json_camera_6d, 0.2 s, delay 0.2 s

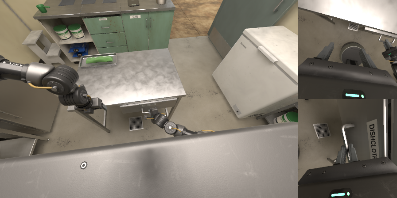R 9 107 869, -35 -17 92, -11 -97 -22, 12. L -299 61 608, -2 34 94, 99 -14 7, 80. Base. Head -7 60. Camera 1535, 0 -50 -87
{"right": {"position": [0.009, 0.107, 0.869], "rotation": [-0.930, 0.181, -0.321, -0.111, -0.969, -0.222], "gripper": 0.012}, "left": {"position": [-0.299, 0.061, 0.608], "rotation": [-0.153, -0.930, 0.335, 0.988, -0.137, 0.072], "gripper": 0.080}, "base": [0.000, 0.000, 0.000], "head": [-0.122, 1.050]}

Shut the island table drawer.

{"right": {"position": [0.009, 0.103, 0.871], "rotation": [-0.931, 0.181, -0.318, -0.110, -0.967, -0.228], "gripper": 0.006}, "left": {"position": [-0.299, 0.061, 0.608], "rotation": [-0.153, -0.930, 0.335, 0.988, -0.137, 0.072], "gripper": 0.080}, "base": [0.000, 0.000, 0.000], "head": [-0.121, 1.050]}
